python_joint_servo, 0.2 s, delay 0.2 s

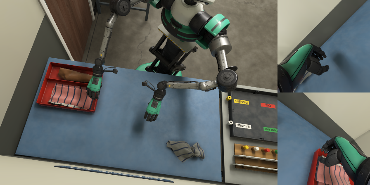R joints 102 9 -146 56 39 5 92, 698 -46 943, 25 15 -96, 80 52 30, 19, tips 15 30 124, 21 64 126, 4 64 125, -13 65 122, -28 66 109. L joints 103 53 -124 110 30 -66 106, 552 263 952, 22 10 -97, -88 -40 -24, 27, tips 15 -26 125, 21 -68 125, 4 -68 125, -13 -69 122, -28 -70 109. Torso joints 326. Base. Camera 844 380 2083, -29 -22 -93, -72 69 7
right.servo_j([1.788, 0.161, -2.550, 0.986, 0.687, 0.081, 1.606])
right.gripper.move(0.019)
right.move_thumb(0.015, 0.030, 0.124)
right.move_index(0.021, 0.064, 0.126)
right.move_middle(0.004, 0.064, 0.125)
right.move_ring(-0.013, 0.065, 0.122)
right.move_little(-0.028, 0.066, 0.109)
left.servo_j([1.789, 0.930, -2.162, 1.912, 0.517, -1.149, 1.845])
left.gripper.move(0.027)
left.move_thumb(0.015, -0.026, 0.125)
left.move_index(0.021, -0.068, 0.125)
left.move_middle(0.004, -0.068, 0.125)
left.move_ring(-0.013, -0.069, 0.122)
left.move_little(-0.028, -0.070, 0.109)
torso.move(0.326)
base.move(0.000, 0.000, 0.000)

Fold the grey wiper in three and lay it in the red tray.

right.servo_j([1.788, 0.161, -2.550, 0.984, 0.687, 0.081, 1.606])
left.servo_j([1.788, 1.132, -2.131, 1.897, 0.551, -1.003, 1.642])
left.gripper.move(0.029)
left.move_thumb(0.015, -0.025, 0.125)
left.move_index(0.021, -0.069, 0.125)
left.move_little(-0.028, -0.071, 0.109)
